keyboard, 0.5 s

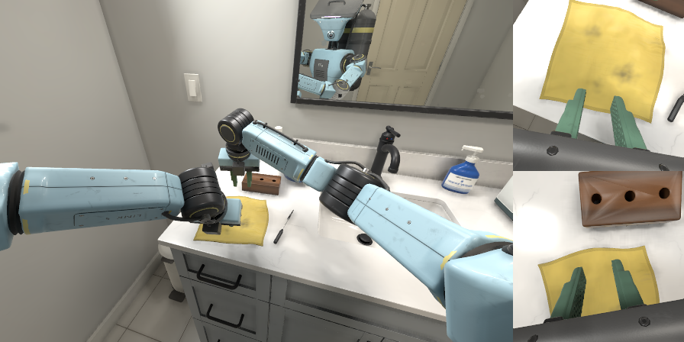R -44 389 554, 2 97 24, 100 -1 -6, 33. L -85 396 393, 4 84 54, 100 0 -8, 32. Camera 470, 0 53 85, 100 0 0

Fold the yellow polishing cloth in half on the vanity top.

R> a21 f32 w14 i1 e2 L> f21 w1
